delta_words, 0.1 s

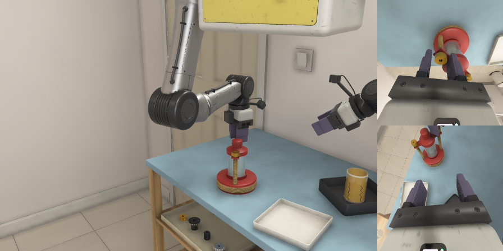R 380 360 1004, -70 58 42, 51 0 86, 66. L 156 445 1142, 0 100 0, 38 0 -92, 35. Base. Camera 598, -1 33 94, 100 3 0

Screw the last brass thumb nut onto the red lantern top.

R right 0 L right 0 close 8 B500500500
